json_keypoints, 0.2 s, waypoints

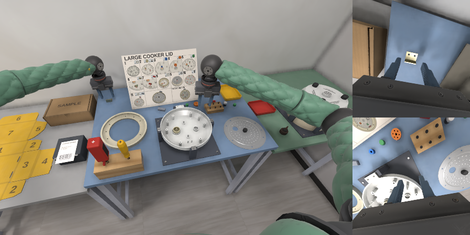R 705 -256 132, 0 0 -100, -20 -98 0, 41. L 958 273 46, 0 0 -100, 8 -100 0, 54. Base. Head -10 48. Camera 144 -14 690, 66 -11 -75, -17 -99 0
{"right": {"points": [705.4, -255.8, 252.5, 711.1, -225.7, 132.5, 698.7, -285.5, 132.5]}, "left": {"points": [957.8, 273.0, 165.8, 960.9, 236.0, 45.8, 955.0, 309.5, 45.7]}, "base": [0.0, 0.0, 0.000], "head": [-0.169, 0.831]}

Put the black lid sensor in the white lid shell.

{"right": {"points": [733.1, -307.7, 243.7, 746.1, -280.0, 123.7, 720.7, -335.5, 123.6]}, "left": {"points": [957.8, 273.0, 165.6, 961.0, 236.1, 45.6, 955.1, 309.6, 45.5]}, "base": [0.1, -0.1, 0.000]}
